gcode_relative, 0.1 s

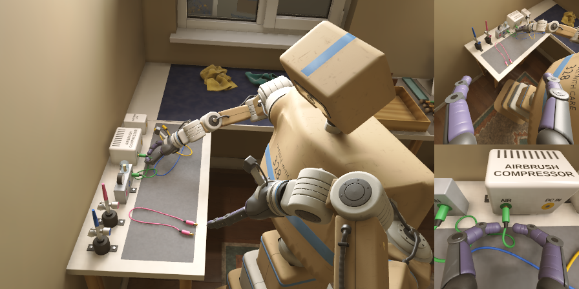R 415 -508 27, 74 -26 -62, -33 -94 0, 18, tips 0 -18 130, 0 17 130. L 268 87 388, 24 -66 -71, -85 -50 18, 126, tips 0 75 146, 0 -74 147. Base. Camera 471 553 945, -24 -74 -63, -96 26 6

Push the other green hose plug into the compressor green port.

T1 G91 G1 X0.0 Y0.0 Z0.0 A0.0 B0.0 C0.0 S8.3
